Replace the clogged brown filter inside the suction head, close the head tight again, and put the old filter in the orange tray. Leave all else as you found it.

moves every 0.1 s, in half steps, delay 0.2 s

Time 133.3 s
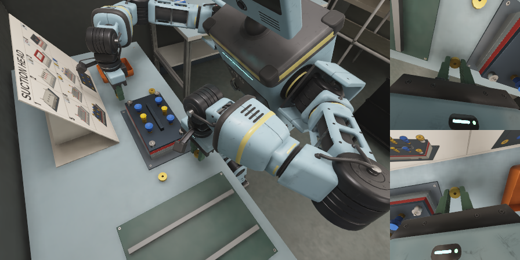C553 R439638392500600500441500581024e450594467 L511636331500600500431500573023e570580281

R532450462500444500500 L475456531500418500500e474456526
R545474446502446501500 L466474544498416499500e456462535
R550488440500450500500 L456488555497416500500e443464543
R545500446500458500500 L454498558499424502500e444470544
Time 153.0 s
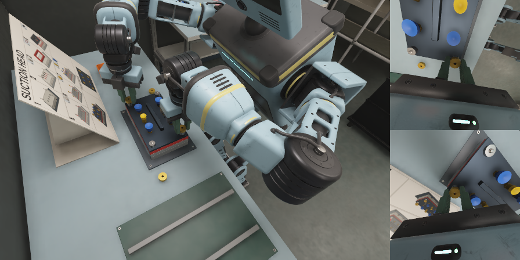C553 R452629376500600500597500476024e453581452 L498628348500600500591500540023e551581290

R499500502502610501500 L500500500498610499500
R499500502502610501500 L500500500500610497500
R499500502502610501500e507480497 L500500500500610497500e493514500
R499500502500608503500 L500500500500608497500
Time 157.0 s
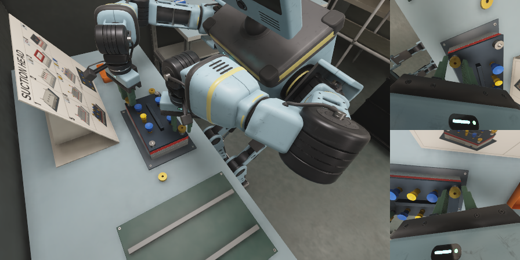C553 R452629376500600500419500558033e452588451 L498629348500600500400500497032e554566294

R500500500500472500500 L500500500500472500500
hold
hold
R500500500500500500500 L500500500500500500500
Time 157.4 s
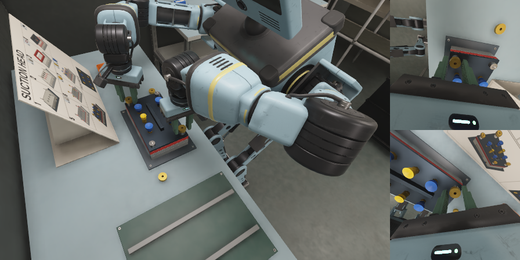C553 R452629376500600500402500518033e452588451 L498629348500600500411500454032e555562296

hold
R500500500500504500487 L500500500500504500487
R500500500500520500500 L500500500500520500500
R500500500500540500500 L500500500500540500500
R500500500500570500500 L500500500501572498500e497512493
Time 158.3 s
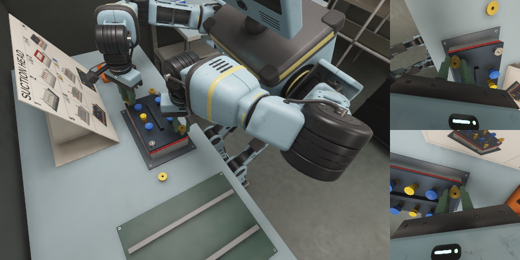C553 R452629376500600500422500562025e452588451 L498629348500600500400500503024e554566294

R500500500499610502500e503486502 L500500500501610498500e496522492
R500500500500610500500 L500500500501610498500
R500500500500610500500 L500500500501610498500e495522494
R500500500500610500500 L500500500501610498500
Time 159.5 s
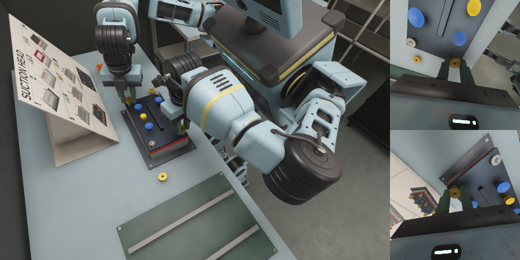C553 R452629376501600501600499497025e453581451 L498629348500600500581500558023e551580290

R499500502502610501500 L500500500498610499500
R498500499500610503500 L500500500498610499500e494512501
R497500500499610502504 L500500500501610498500
R497500500499610502500e506480502 L500500500501608498500
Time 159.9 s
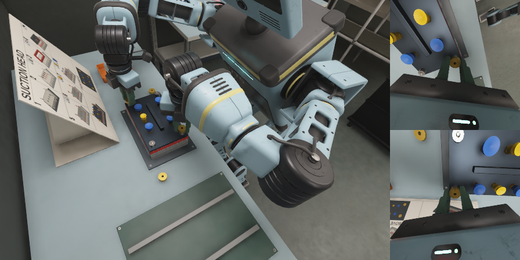C553 R452629376501600500565500424024e454579452 L498629348499600500598501479023e550584290

R497500500500610503500 L500500500500608497500e496514499
R497500500500608503500 L500500500498610499500
R496500502502608501500 L500500500498610499500e496510499
R496500502502610501500 L500500500498610499500
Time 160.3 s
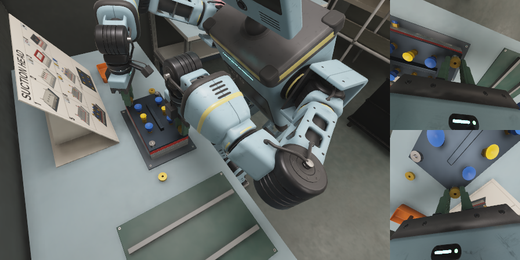C553 R452629376500600500487500401024e455575452 L498629348500600501550501413023e549588290

R496500502502606501500 L500500500498604499500
R496500502502584501500 L500500500498584499500e497508500
R498500503502552501510 L501500498498552499510
R498500503502510501509 L501500498500508500509
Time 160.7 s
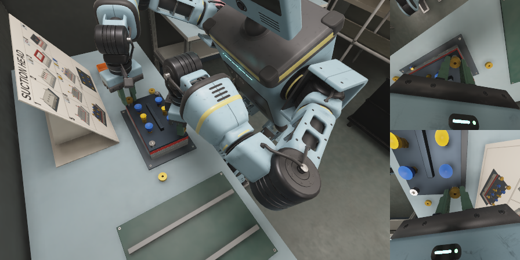C553 R452629376501600500419500442024e456572452 L498629348499600500471500404023e548591290

R499500502502468501500 L500500500500468500500
R500500500500428500500 L500500500500430500500
R500500500500402500500 L500502500500404500500e502484501
R500500500500392500500e496512499 L500500500500392500500
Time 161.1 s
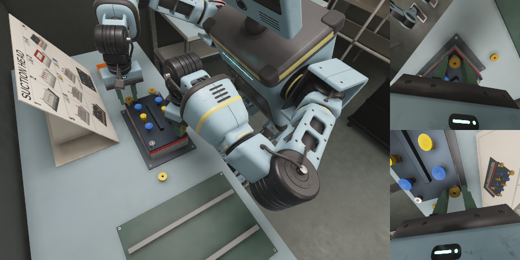C553 R452629376500600500413500451032e456571452 L498629348499600501461500408032e548591290

R501500498500392500500 L500498500500392500500
R501498498500390500500 L500500500500390500500
R500502500501390498500 L500502500500390500500e506484499
R500500500501390498500 L500500500499390502500
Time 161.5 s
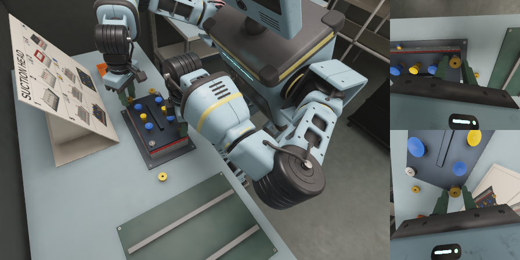C553 R452629376500600500473500404033e455575452 L498629348500600500536500407032e549588290

R500500500500390500500 L500500500499392502500
R500502500500390500500 L500500500500392500500e502482504
R500500500500390500500e497512500 L500498500500390500500
R500498500500392500500 L500500500500390500500
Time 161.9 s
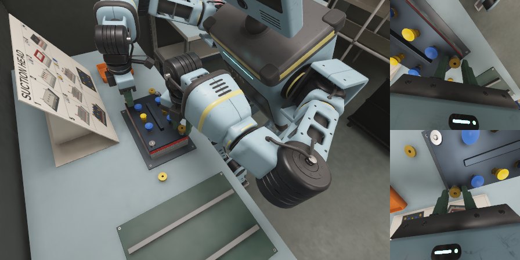C553 R452629376500600500553500415033e454578452 L498629348499600500593500464032e550585290

R500498500500390500500 L500500500500390500500
R500502500501390498500 L500500500500390500500e507482500
R500500500501392498500e499506502 L500500500499392502500
R500500500500392500500 L502500501500392500500
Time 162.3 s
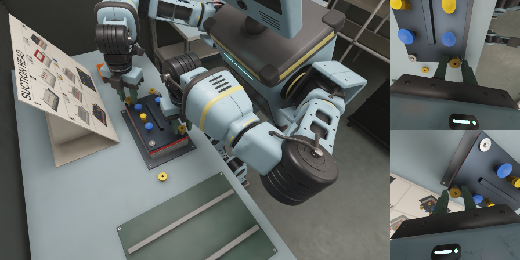C553 R452629376500600500598500482033e453581452 L498629348500600500589500545032e550581290

R500500500500390500500 L502500501500392500500
R500502500501390498500 L498500499500390500500e504480505
R500500500501390498500 L500500500499390502500
R500500500500390500500 L500498500499390502500
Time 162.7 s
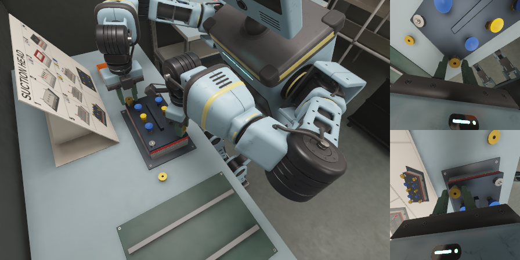C553 R452629376500600500580500561033e453583452 L498629348500600500528500596032e551577291

R501500498500390500500e498506499 L500500500500390500500e507478505
R500500500501392498500 L500500500502392501500
R500500500501392498500 L502500501500392500500
R500500500500390500500 L500500500500390500500e506474509
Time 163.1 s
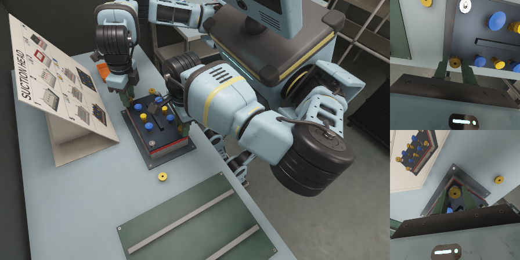C553 R452629376500600500508500600033e452586451 L498629348500600500447500585032e553572292

R500500500500390500500 L500500500499390502500
R500500500500390500500e500502500 L500498500499390502500
R501500498500396500500 L500500500500396500500
R500500500500418500500 L500500500500418500500e504482508
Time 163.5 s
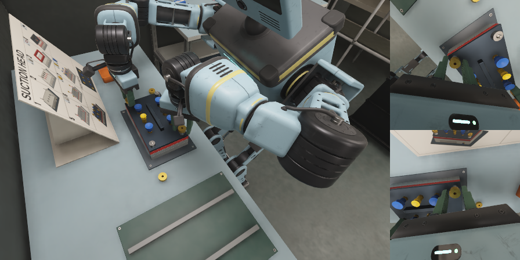C553 R452629376500600500432500573033e452588451 L498629348500600500402500518032e554567294

R500500500501444498500 L500500500500446500500
R500500500500472500500 L500500500500474500500
R500500500500490500500 L500500500500492500500
hold
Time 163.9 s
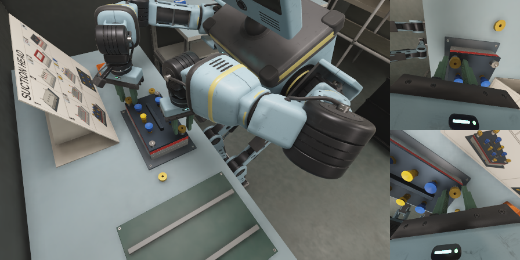C553 R452629376500600500402500519032e452589451 L498629348500600500410500457032e555563295

hold
R500500500500520500482 L500500500500518500482
R500502500500542500500 L500500500500540500500
R500502500500568500500 L502500501500568500500e499510494
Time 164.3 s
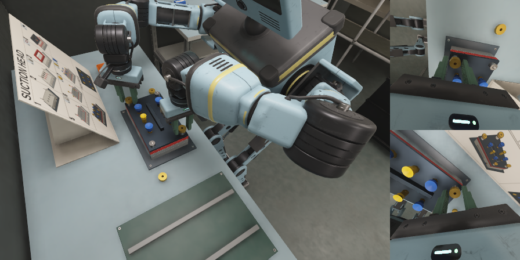C553 R452629376500600500401500515032e452589451 L498629348500600500411500454032e555563295

R500502500502590501500 L502500501500590500500
R500502500502600501500 L500500500500602500500
R500502500499602502500e500488503 L500500500501602498500e494524491
R500502500499604502500 L500500500501602498500
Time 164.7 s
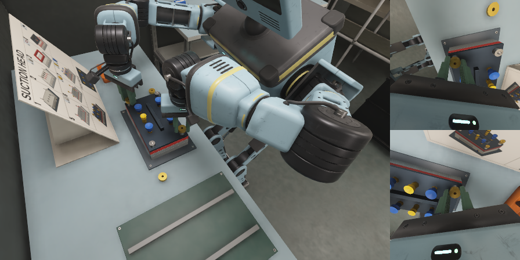C553 R452629376500600500420500560024e452588451 L498629348500600500400500500024e554566294

R500502500500602500500 L500500500501602498500e495520494
R500502500500602500500 L500500500500602500500
R500502500500602500500 L500500500500602500500
R500502500500602500500 L500500500500602500500e495518497
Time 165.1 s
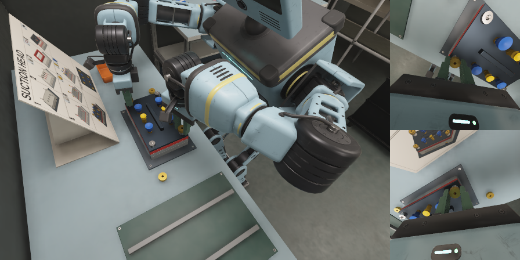C553 R452629376500600500485500599024e452586451 L498629348500600500429500570023e553571292

R500502500500602500500 L500500500500602500500
R500502500502602501500e503488500 L500500500500602500500
R500502500502602501500 L500500500501602498500
R500502500499602502500 L500500500500602497500e493514500
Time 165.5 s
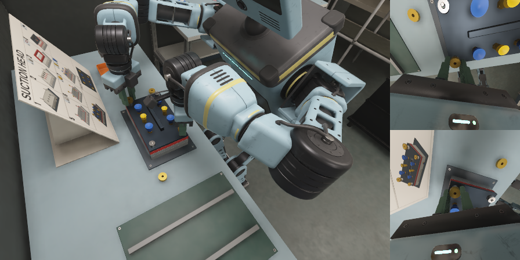C553 R452629376500600500558500581024e452585451 L498629348499600500499500600023e552576291

R499502502499598502500 L500500500500598500500
R499502502500578500500 L499500502500578500500
R500502500500552500500 L500500500500552500500
R500502500500528500500 L500500500500528500500
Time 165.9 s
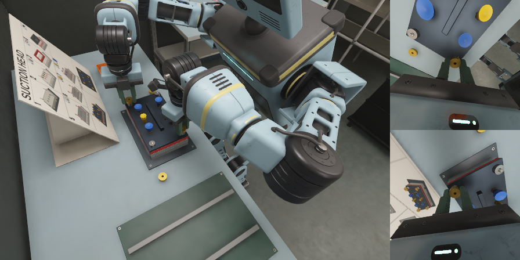C553 R452629376500600500598500519024e453582452 L498629348500600500568500573023e551580290

hold
hold
R499502502500524500500 L499500502500526500500e499498502
R499502502500548500500e502492501 L499500502500552500500
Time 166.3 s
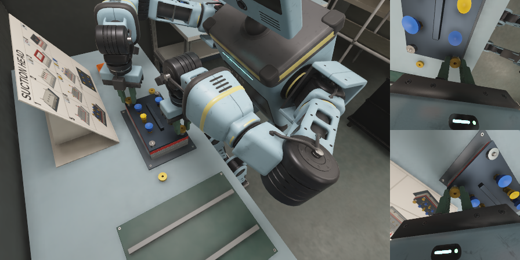C553 R452629376500600500600500494023e453582452 L498629348500600500584500554023e551581290

R499502502500556500500 L500500500500560500500
R500502500500552500500 L500500500500558500500
R500502500502532501500 L500500500500536500500
R500502500502512501500
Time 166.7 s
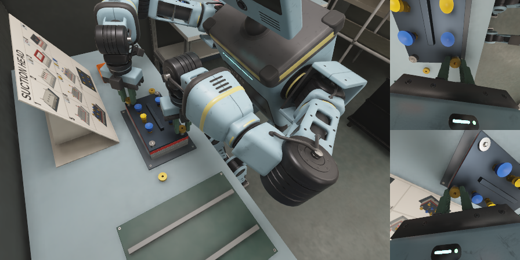C553 R452629376500600500594500466023e453581452 L498629348500600500596500527023e550582290

R499502502500504500500 L500500500500504500500
hold
hold
R500502500500502500511 L500500500500502500511
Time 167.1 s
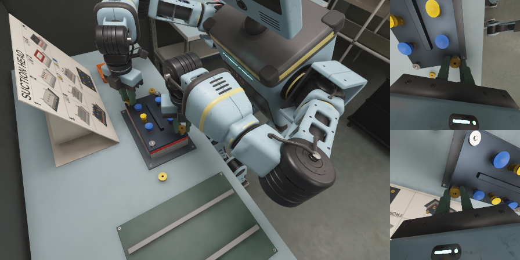C553 R452629376500600500589500453023e453580452 L498629348499600500599500512023e550583290

hold
R500500500
hold
R500496500500496500500 L500498500500498500500
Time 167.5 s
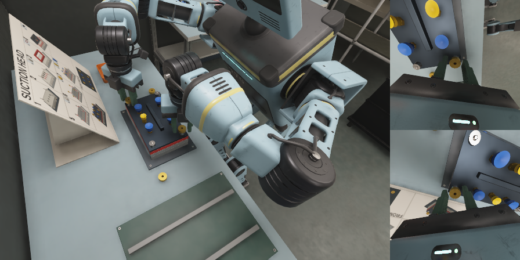C553 R452630376500600500588500453034e453580452 L498629348500600500599500511034e550583290

R500484500500480500500 L500486500500486500500
R502472504500460500500 L500474497500472500500
R509474521500438500500 L493476483500454500500e510478500
R515486540500422500500 L485484462500442500500
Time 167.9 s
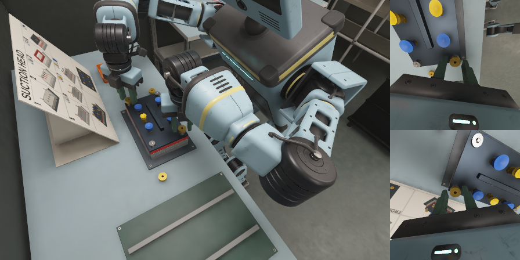C553 R452628376500600500591500458034e454580452 L498628348500600500599500515034e550582290

R521494554501416498500 L478492448500436500500
R523500558501416498503e493506554 L476498441500432500500
R524500559501414498500e495506555 L475500438500432500500
R525500562501414498500e496512554 L475502438500432500503
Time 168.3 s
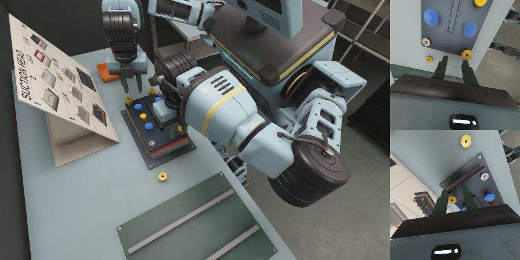C553 R456624385500600500598500519035e452580459 L494624339500600500581500559034e553580289

R524502559501414498500e498512555 L476502441500432500500
R523506558501414498500 L476506441498432499500
R518512550501414498500 L480514449497434500500e507496497
R515522540501414498500 L485526460499434502500
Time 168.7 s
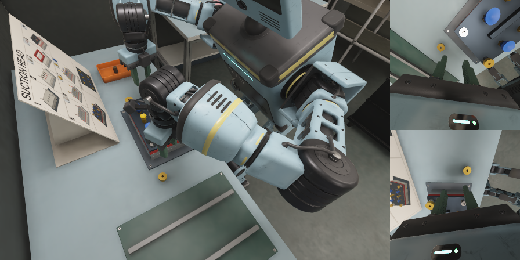C553 R462625398500600500566500576037e452582471 L489624325500600501540499591037e556580287

R512532531500416500500 L486534471499432502500
R509540521500416500500 L491544479500432500500
R505550513501416498500e499530512 L494552488500436500500
R503554507501420498500e499528509 L499552494500442500500
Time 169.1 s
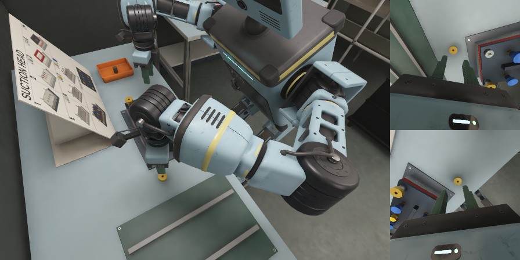C553 R465630407499600500507500600037e452588480 L485630317500600500490500599037e557581287

R502546501500436500500e498524506 L501542498500456500500
R500532500500456500500 L500528500499470502500
R500516500500478500500 L500514500
L500504500500496500500
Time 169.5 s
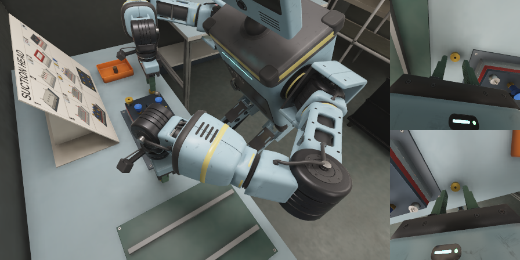C553 R466641408500600500455500589037e451594482 L485640316500600500453500588037e557585286

hold
hold
hold
hold
hold
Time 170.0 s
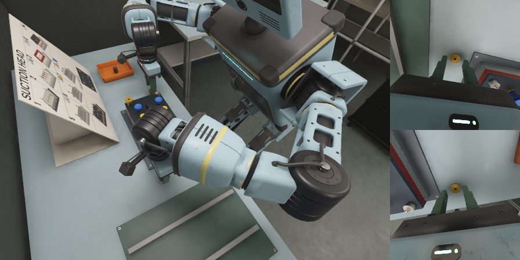C553 R465642408500600500450500586037e451595482 L485642316500600500449500586037e557586285

R499512502 L500512500
R500524503 L500524500e497504500
R500528503 L500526500
R499524502 L499520502
R500514500 L502514501
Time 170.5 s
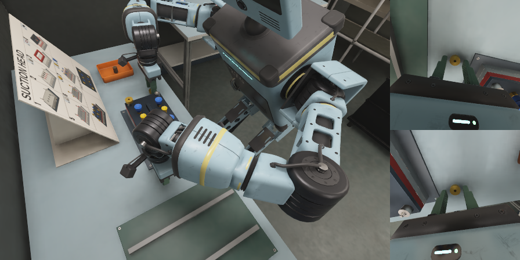C553 R466645408500600500450500587037e451597482 L485645316500600500449500586037e556587285

hold
hold
R500498500500500500482 L500500500500500500482
hold
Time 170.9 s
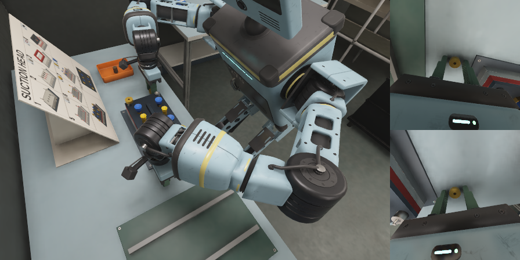C553 R465648408500600500450500587037e451598483 L485647316500600500449500586037e556588285

R500500500
hold
hold
R500500500500500500493 L500500500500500500495
hold
R500500500500500500504
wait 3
R500486500 L500480500500496500500
R500468500500496500500 L500458500500488500500
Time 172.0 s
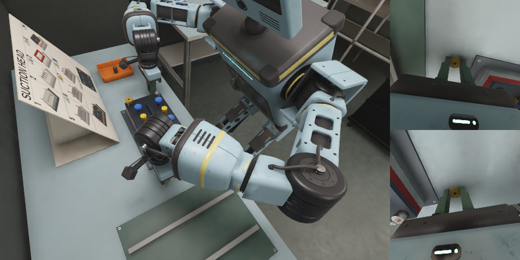C553 R465648408500600500450500587025e451598483 L485647316500600500449500586023e556588285

R500450500500478500500 L500440500500460500500
R500438500501460498500 L500434500500432500500e501462508
R501430496501448498500 L498434503500420500500e499458512
R504432491500442500500 L496440509500418500500e495462514
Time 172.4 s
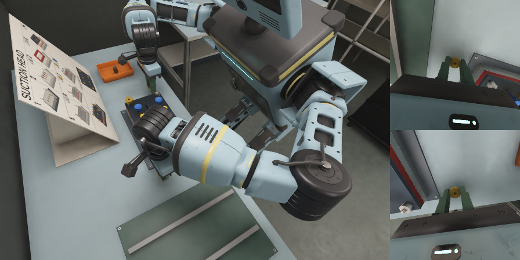C553 R465641408500600500444500583025e451596482 L485639316500600500437500578023e557584286

R511444478500438500500 L492452519500418500500e491468516
R517458463500436500500 L486464530500418500500e482470522
R523478447500438500500 L480478542500418500500e473472527
R527490438500440500500 L474488553499418502500
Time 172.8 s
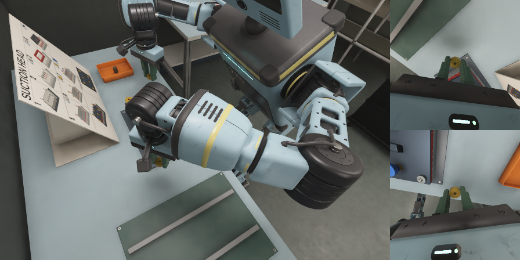C553 R466627406500600500414500552025e451590478 L484626318500600500404500527023e556576289

R527498438500444500500e501496430 L474496557499420502500
R524504446500452500500e503498441 L475500556500426500500
R516512464500470500500e499504463 L481510540500446500500
R506518485500488500500e498506489 L489520522500470500500
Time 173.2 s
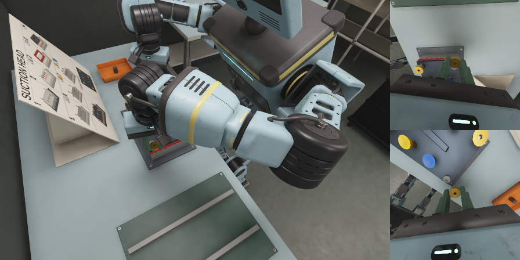C553 R472624393500600501400500508025e451588463 L479623329500600500406500467023e549571295

R501514496e500504500 L496516509500488500500
Re499506502
hold
hold
